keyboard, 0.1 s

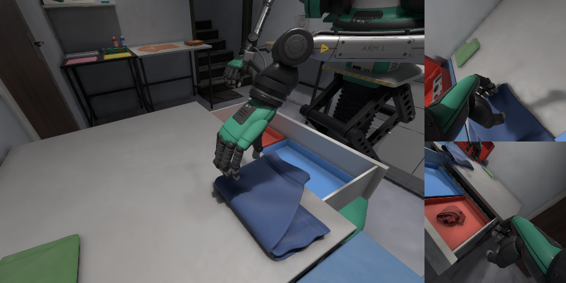R 99 301 900, -15 97 -17, -64 -23 -74, 35, tips 15 22 124, 21 72 125, 4 72 125, -13 73 121, -28 75 109. L 51 267 314, 18 98 7, 91 -19 36, 49, tips 15 -15 124, 21 -79 125, 4 -80 125, -13 -80 122, -27 -82 109. Base. Camera 487, -3 57 82, 100 5 0

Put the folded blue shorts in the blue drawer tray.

L> a3 f5 s12 q1
